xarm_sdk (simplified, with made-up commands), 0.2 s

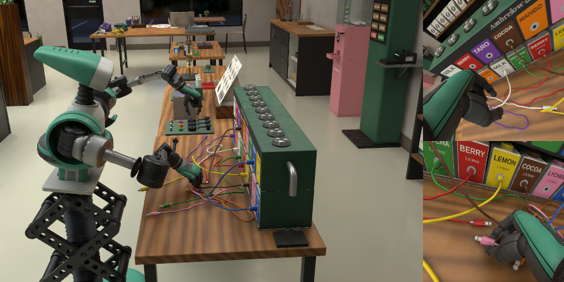R 470 82 16, 15 33 -93, 95 -31 5, 2, tips 15 34 125, 16 59 126, 6 44 69, -9 40 60, -21 40 54. L 471 331 263, 0 0 -100, -98 -18 0, 13, tips 15 -27 124, 15 -67 126, 6 -44 74, -10 -40 66, -21 -39 60. Base. Camera 452 -1653 875, 5 93 -36, 100 -6 -2
right.set_servo_cartesian([470.0, 81.9, 16.2, 177.2, -21.3, 73.0])
right.set_gripper_position(21)
right.move_thumb(15.2, 34.2, 125.0)
right.move_index(16.2, 59.2, 125.8)
right.move_middle(6.3, 44.0, 68.5)
right.move_ring(-9.4, 39.9, 60.2)
right.move_little(-20.8, 40.4, 54.3)
left.set_servo_cartesian([470.9, 330.6, 263.0, -179.9, -0.1, -79.7])
left.set_gripper_position(116)
left.move_thumb(15.2, -27.1, 124.3)
left.move_index(15.5, -67.0, 125.7)
left.move_middle(6.3, -43.6, 74.1)
left.move_ring(-9.9, -40.5, 66.1)
left.move_little(-21.4, -39.2, 59.8)
base.move(0.0, 0.0, 0.0)

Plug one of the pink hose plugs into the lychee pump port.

right.set_servo_cartesian([470.0, 82.0, 15.0, 177.2, -21.3, 73.0])
right.set_gripper_position(0)
right.move_thumb(19.1, 67.6, 110.0)
right.move_index(21.5, 28.1, 110.6)
right.move_middle(6.3, 44.1, 65.1)
right.move_ring(-10.4, 40.8, 56.7)
right.move_little(-20.9, 40.4, 52.0)
left.set_servo_cartesian([471.0, 330.5, 262.9, -179.9, -0.1, -79.7])
left.set_gripper_position(119)
left.move_thumb(15.4, -26.6, 124.2)
left.move_index(15.3, -67.1, 125.4)
left.move_middle(6.3, -43.7, 74.1)
left.move_ring(-10.0, -40.8, 66.0)
left.move_little(-21.2, -39.4, 59.7)
base.move(0.1, 0.0, 0.0)
